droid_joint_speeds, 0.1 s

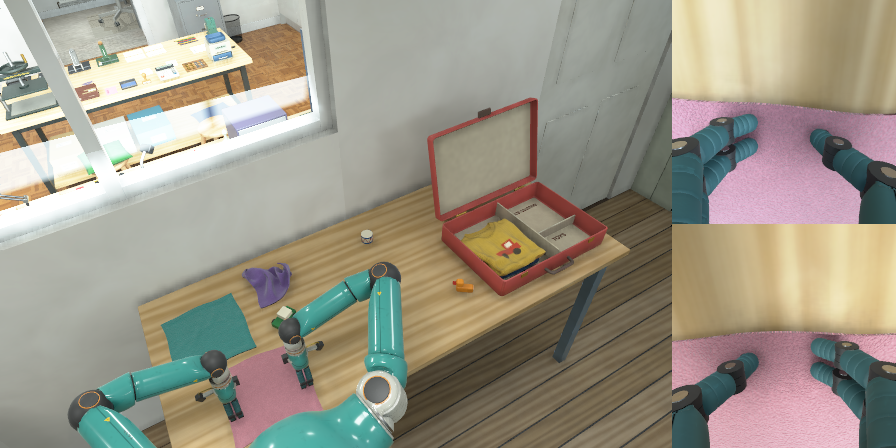R joints 116 64 -95 126 -91 71 91, 398 -129 19, 1 0 -100, -100 8 -1, 44, tips 0 -31 146, 12 31 146, -12 31 146. L joints 117 57 -94 121 -89 72 84, 410 94 19, 0 0 -100, 100 -7 0, 45, tips 0 31 146, 12 -30 147, -12 -30 147. Torso joints 393. Base. Camera -380 29 1334, 68 -29 -67, -46 -88 -9

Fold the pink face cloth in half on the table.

[0.00, 0.00, 0.00, 0.00, 0.00, 0.00, 0.00, 0.72, 0.000, 0.019, -0.004, 0.000, -0.014, 0.000, 0.000, 0.000, 0.000, 0.00, 0.00, 0.00, 0.01, -0.01, 0.00, 0.01, 0.72, 0.000, -0.016, 0.000, 0.000, 0.014, 0.000, 0.000, 0.013, 0.000, 0.000, 0.000, 0.000, 0.00]
